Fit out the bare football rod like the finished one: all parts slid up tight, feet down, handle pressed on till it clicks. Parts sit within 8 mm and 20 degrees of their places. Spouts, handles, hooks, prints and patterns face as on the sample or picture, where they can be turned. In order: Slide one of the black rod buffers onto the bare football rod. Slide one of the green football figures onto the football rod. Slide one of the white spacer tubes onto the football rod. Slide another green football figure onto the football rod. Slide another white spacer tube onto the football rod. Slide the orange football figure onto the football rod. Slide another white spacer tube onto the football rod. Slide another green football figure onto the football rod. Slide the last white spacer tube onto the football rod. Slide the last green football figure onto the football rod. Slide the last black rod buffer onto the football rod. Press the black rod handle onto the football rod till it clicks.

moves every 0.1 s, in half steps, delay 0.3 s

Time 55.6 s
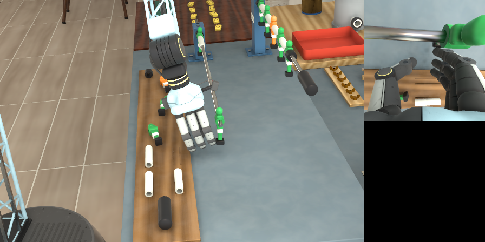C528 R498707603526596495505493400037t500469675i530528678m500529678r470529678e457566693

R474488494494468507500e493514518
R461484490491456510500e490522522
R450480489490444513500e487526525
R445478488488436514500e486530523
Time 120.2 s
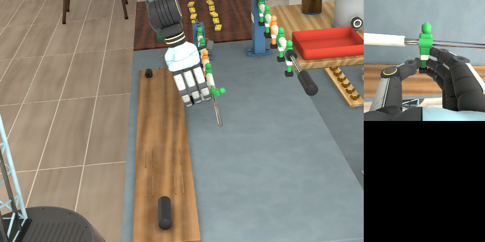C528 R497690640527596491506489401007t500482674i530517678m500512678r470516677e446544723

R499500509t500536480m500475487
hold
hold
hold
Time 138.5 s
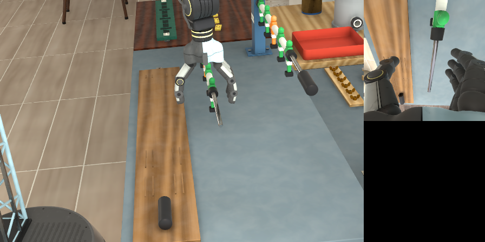C528 R504682622500600500600500505122t500424677i530571678m500570678r470570678e451562711

R471492406t500509500i500489500m500489500r500489500e520508435
R469504407t500510500i500488500m500489500r500488500e519512431
R470516408t500510500i500488500m500489500r500488500e517520426
R469522407t500510500i500488500m500488500r500488500e513526423
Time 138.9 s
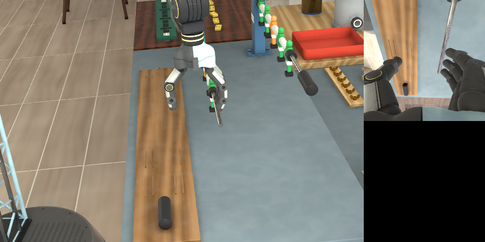C528 R497677602500600500600500505102t500432676i530557678m500557678r470557678e456560699

R469526407t500510500i500490500m500489500r500490500e512524419
R468528407t500510500i500495500m500495500r500495500e509524418
R469526407t500510500i500496500m500496500r500496500e505526420
R470526408t500511500e502528417
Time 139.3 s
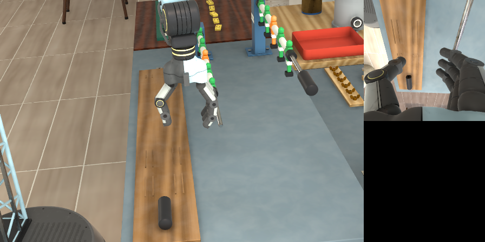C528 R491679582500600500600500505079t500442676i530544678m500544678r470543678e459564683

R470528408t500507500i500499500m500499500r500499500e498528414
R474530407t500510498i500493499m500493499r500494499e494528414
R475534409t500501500i500499500m500499500r500499500e491530411
R477538410t500503500e485534413
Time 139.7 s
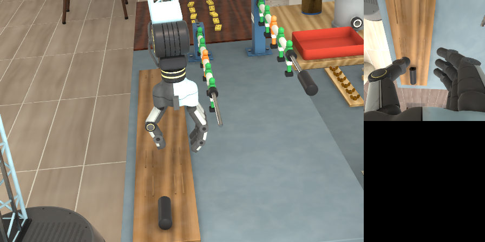C528 R484685562500600500600500505061t500453676i530538678m500538679r470537678e460569665

R479538409t500502500r500502500e481534408
R480538415e478534412
R483532425499502498500t500502500r500501500e476528423
R486526441e479522439
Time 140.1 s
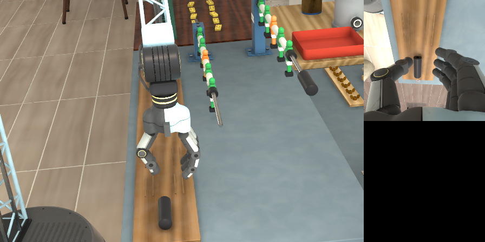C528 R478693543499600500600501505053t500459676i530535678m500535678r470535678e458576646

R492516460
R494510481
R500504494
R500500500
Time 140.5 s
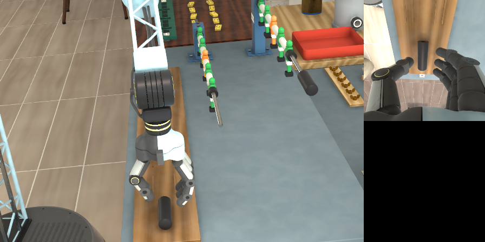C528 R474700526499600500600501505052t500461676i530536678m500536678r470536678e453582629

hold
hold
hold
hold
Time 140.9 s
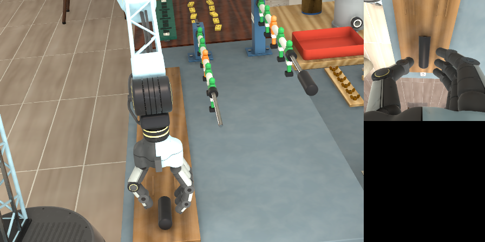C528 R474701524500600500600500505051t500461676i530536678m500536678r470536678e452583626

hold
R500510500t500503500i500496500m500496500r500496500
R500520500t500505500i500495500m500495500r500495500
R498534501t500505500r500495500
R500540500500498500500t500504499i500498499m500497499r500498499e487528490
R500536500t500513496i500493498m500493498r500493498
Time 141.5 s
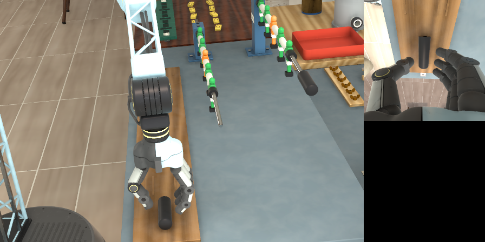C528 R474702524500600500600500505049t500462676i530534678m500534678r470535678e452583626

R499522498t500502500i500499500m500499500r500499500
R500508500t500507499i500496500m500496500r500496500
Rt500496502i500503501m500503501r500502501
hold
